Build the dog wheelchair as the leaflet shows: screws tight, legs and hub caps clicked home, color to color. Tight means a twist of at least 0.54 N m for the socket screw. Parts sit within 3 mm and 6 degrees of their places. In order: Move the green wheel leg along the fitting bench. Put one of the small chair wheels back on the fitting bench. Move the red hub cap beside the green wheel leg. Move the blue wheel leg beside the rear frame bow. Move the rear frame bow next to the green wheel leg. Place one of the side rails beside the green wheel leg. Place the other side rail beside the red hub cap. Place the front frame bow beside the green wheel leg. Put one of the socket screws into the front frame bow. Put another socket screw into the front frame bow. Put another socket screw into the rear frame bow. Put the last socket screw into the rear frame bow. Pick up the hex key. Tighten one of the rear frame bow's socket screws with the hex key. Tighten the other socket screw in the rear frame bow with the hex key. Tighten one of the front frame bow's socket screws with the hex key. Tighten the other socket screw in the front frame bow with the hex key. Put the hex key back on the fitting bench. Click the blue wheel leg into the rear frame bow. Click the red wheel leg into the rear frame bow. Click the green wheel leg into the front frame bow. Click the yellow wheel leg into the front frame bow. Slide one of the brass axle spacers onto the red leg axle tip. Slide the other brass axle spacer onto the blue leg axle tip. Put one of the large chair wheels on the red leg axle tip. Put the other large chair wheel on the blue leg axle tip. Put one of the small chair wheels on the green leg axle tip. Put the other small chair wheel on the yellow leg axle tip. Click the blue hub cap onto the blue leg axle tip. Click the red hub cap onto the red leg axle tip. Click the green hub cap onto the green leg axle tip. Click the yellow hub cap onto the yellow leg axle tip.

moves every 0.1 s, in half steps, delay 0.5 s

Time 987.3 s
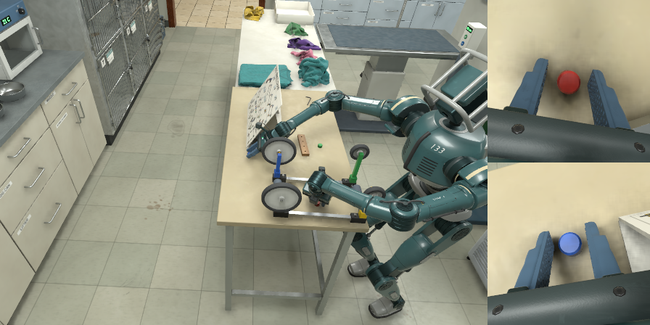C541 R516762567430572502503500600034e617704603 L590763492522591535586499449043e636702427

hold
hold
hold
hold
R500482500 L500476500
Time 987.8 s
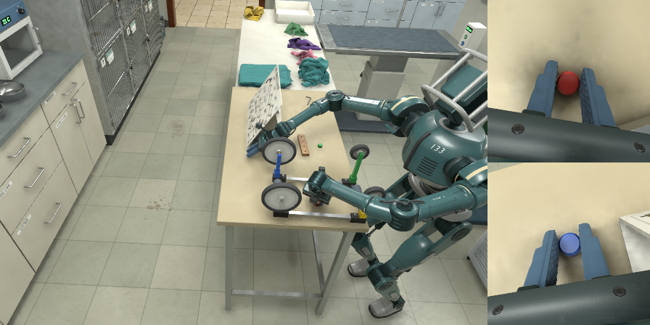C541 R516762567430571501503501600022e617704603 L590763492522591535586499449022e636702427

R501464499501500499500 L500450497
R513452499501500496500 L502428487503494497500
R531454498500500492500 L505420473507484493500
R562456495499500484500e522468534 L508410456513474487500
R591462493499500476500e528466540 L509412444516466482500
R603466492500500472500e529470539 L511436434519458476500
R609468492500498469500e528476534 L511466431522450471500
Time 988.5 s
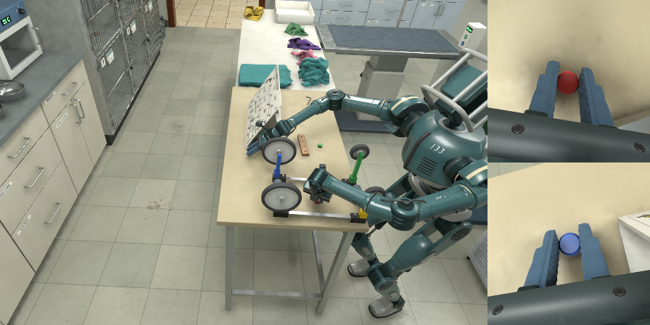C541 R516757567430572502503501600022e617701605 L590756492522591536586499449022e637698425

R609466492500500469500e528480531 L511484428524446468500
R610464490499500470500 L511492425525444465500
R610464490499500470500 L510494424525444465500
R609464492499500467500 L510496424523446464500
R610464490499500467500 L510496421523446461500
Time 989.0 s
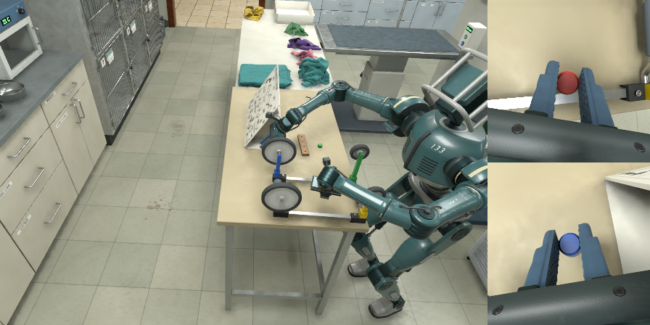C541 R540745565447584501503500600022e625694615 L592735476521579557598487483022e646694406

R612464492500500469500 L507494418523446461500
R609462492500500469500e517478512 L507494421525448462500
R609462492499500470500e515480510 L507496418526448461500e566504461
R599466493499502473500 L507496415526450461500
R585470493499502476500 L507494412525450459500
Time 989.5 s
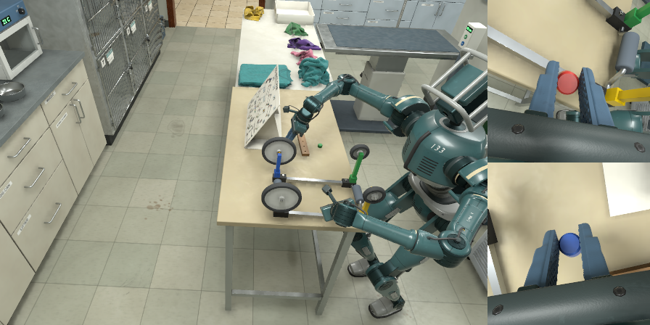C541 R567736563469595500503500600022e631690621 L595734457509561579588458523022e663700389

R564478494500500480500 L505496411526450458500
R543486495500500486500 L506496408527450459500
R521492499 L506496405529452461500
R507498499500500497500 L507496404530452462500
R501500499 L507496401533452462500
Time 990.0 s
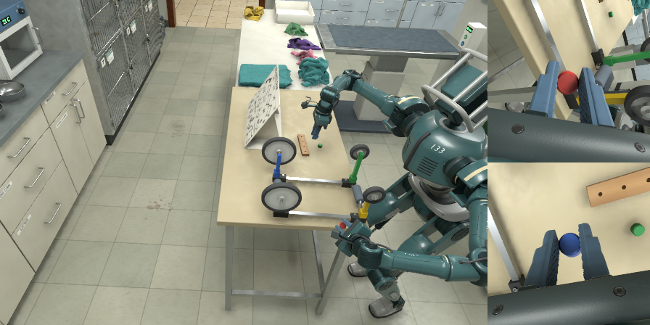C541 R595726561493600500503500600022e636686624 L597732435485541590548424543022e681702379

L507498395533450462500
L507498393534452464500
L507498390534452464500
L509500391533456468500
L510500395529462475500
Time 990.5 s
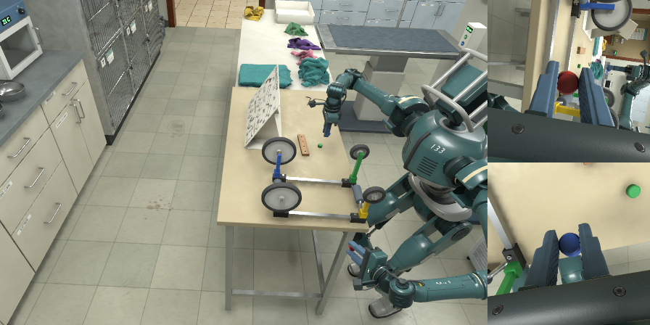C541 R603723560501600500503500600022e636686624 L599731409456528585497405530022e697702375

L507500418520474483500
L504500443514482489500
L502500473
L502500490
L500500500500500500500
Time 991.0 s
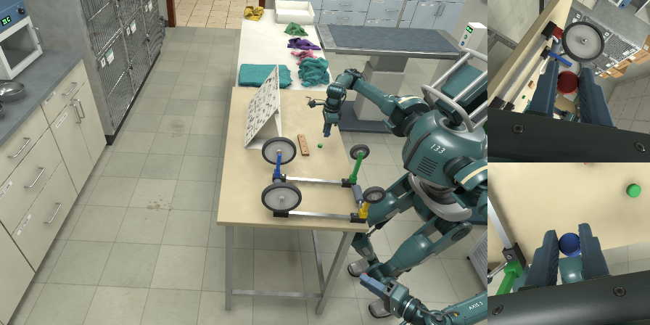C541 R603723560501600500503500600022e636686624 L602731380430522568461408490022e706700374

hold
B498500499
B490501493
B475502482
B461504472
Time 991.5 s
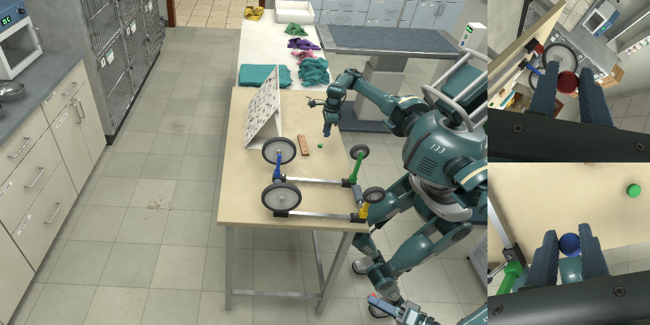C541 R603723560501600500503500600022e636686624 L603731369424521561457413477022e706700374

B453505466
B453505466
B462504473
B477503484
B494501491
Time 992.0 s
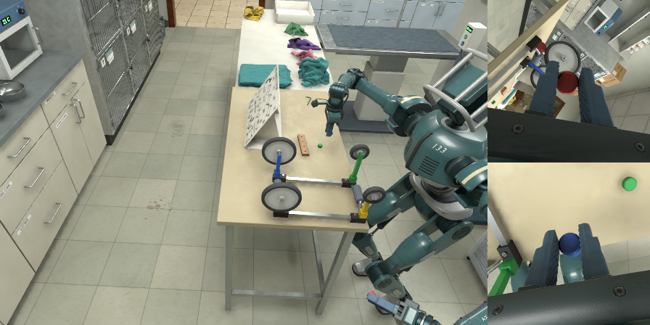C541 R611724565502600500506500600022e651686629 L604731374427521564456413479022e709700375

B506498486
B513495471
B518492455
B521490443
B524489435
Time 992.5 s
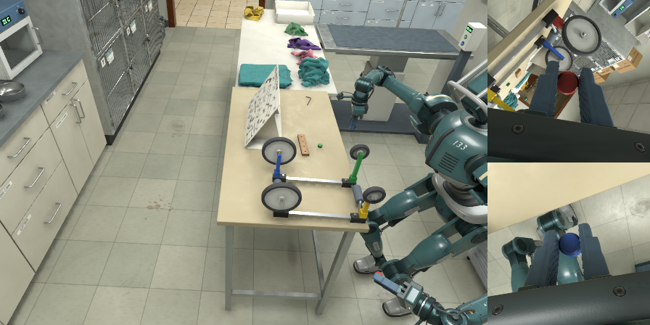C541 R637723576501600500516500599022e678686636 L612730387433521571455413483022e714700378

B525489431
B524489432
R500500500 B522490438
B518492450
B514494463
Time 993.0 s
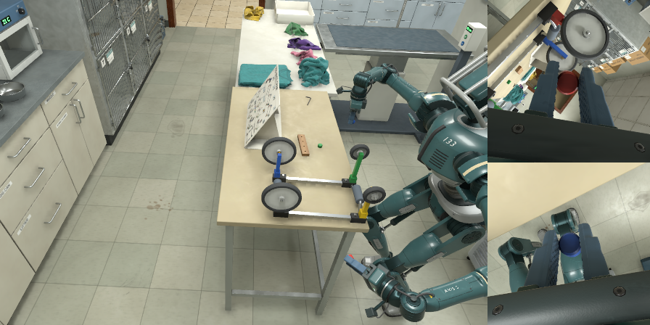C541 R638723593501600500530500595022e690686647 L585731409444521580452413490022e681700387

B508496479
hold
hold
hold
hold
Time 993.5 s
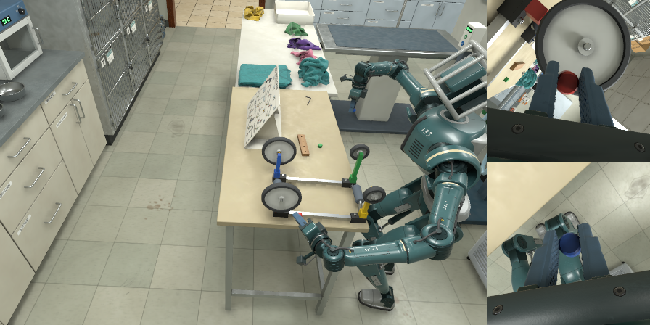C541 R646723617501600499551500586022e708686657 L554731450464522591451413501022e645700404

hold
hold
hold
R479502481493502504500
R454506461481506510500 L500500497
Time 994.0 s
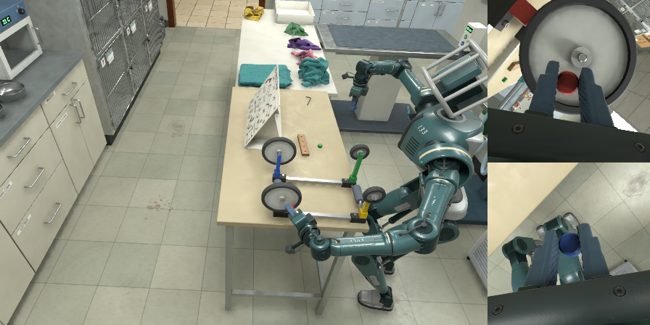C541 R647723619501600500553500585022e709686657 L551731454465521591451413502022e643700405

R427510440470508515500
R408512425463510519500
R392512412459512523500
R387510407456514526500
R385508408454514528500e445522484
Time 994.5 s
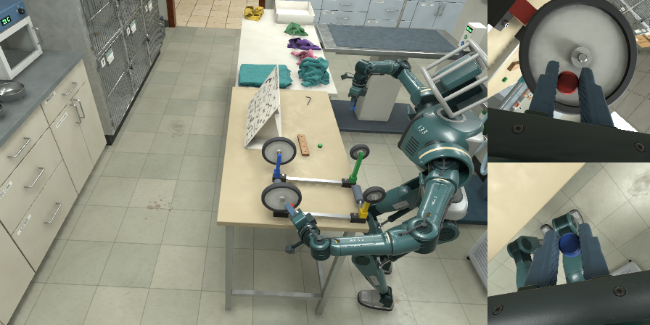C541 R641724614497600491555510583022e706686657 L551731454465521591451413502022e643700406

R385508408456514529500e446526482
R382508408457516531500e444534477
R384508409459516532500e442542472
R385504411459514532500
R384506412459514535500
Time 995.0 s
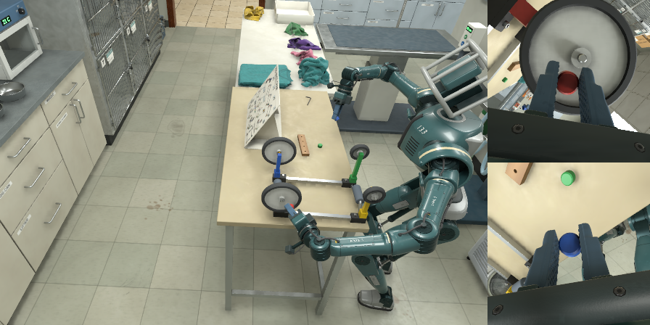C541 R615727592476588459558547567022e691690654 L551731454465521591451413502022e643700406

R385504414460514536500
R389504415461514535500
R395502421464514532500
R403502429467514532500
R424502445476512527500
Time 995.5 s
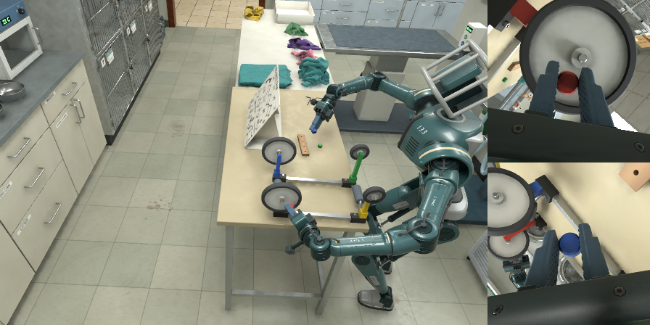C541 R581729566446552434544584531022e674702645 L551731454465521591451413502022e643701406

R448502464483508517500
R473500484491504508500
hold
hold
R500500500
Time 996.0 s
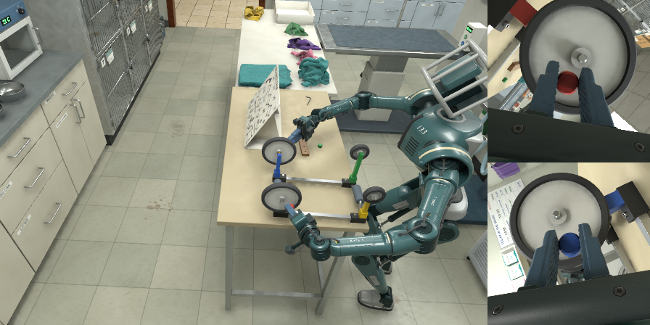C541 R556730547429516431521598502022e660721625 L551731454465521591451413502022e643700405

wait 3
R500500497
hold
L501500499
hold
hold
R484500501 L484500501
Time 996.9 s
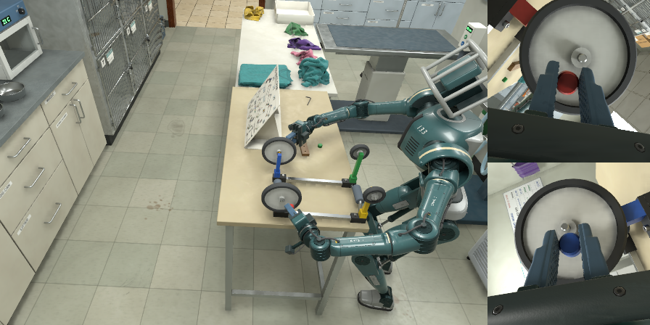C541 R554730546428513432519598499022e658725621 L551731454465521591451413502022e643701406

R470500501500502500500 L469500502
R466500500 L463502505
R469498500 L469500505
R482500496500502500500 L480498508
R492502491 L491500511
L498500507
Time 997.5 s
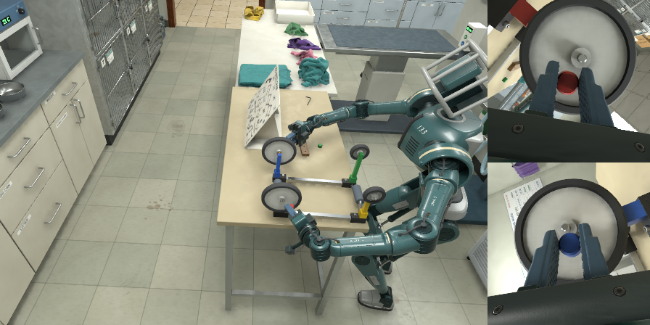C541 R552730546428513432519598499022e657726618 L549731454466521591451413502022e640701408

R500500497
hold
hold
R500500500
R500500494 L500500506500502500500
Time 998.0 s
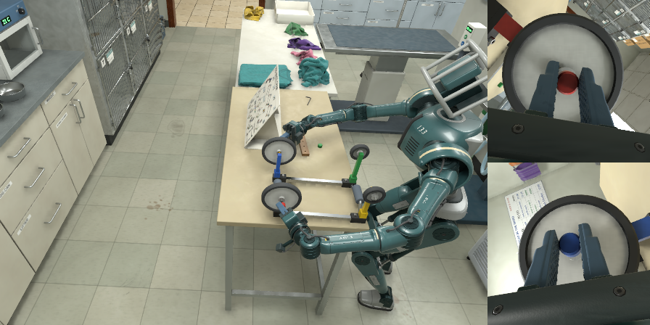C541 R546730544427513433519598499022e654726613 L544731456466521591451413502022e636703411

R500500492 L500500508
R500500489 L500500511
R500500489 L500500511
R499500487 L500500511
R499500487 L501500513
R500500489 L501500513
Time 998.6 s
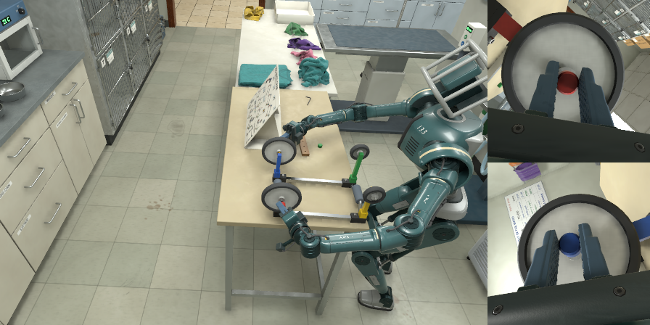C541 R547730544427513433519598499022e654725613 L544731457466521592451413502022e635703411

R500500489 L501500513
R500500486 L501500513
R500500483 L501500513
hold
R502500484500498500500
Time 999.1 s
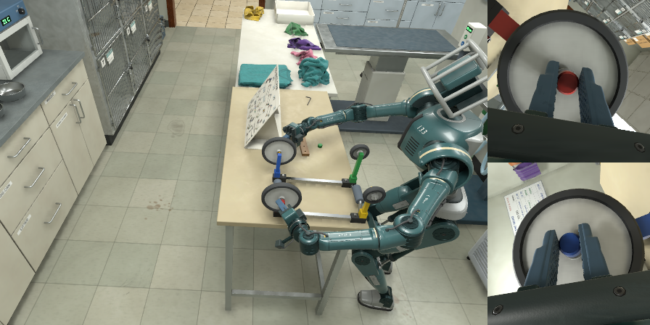C541 R546730540427513433519598499022e653725612 L544731460466521592451413502022e636703411

hold
hold
R500500492 L501500507
R501500499 L501500501500502500508
L503500500
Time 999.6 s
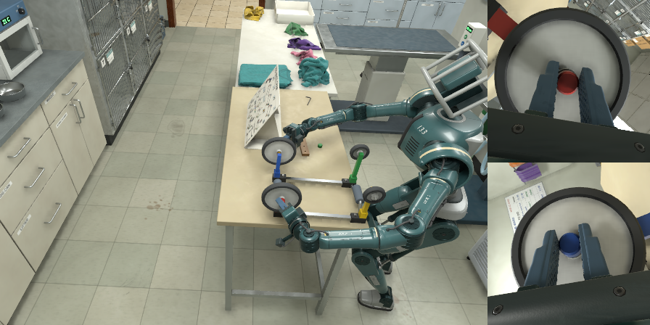C541 R546730540427513433519598499022e653724612 L544731461465522591451413502022e636703411

R501500499500500500510 L501500499500502500513
hold
hold
hold
hold
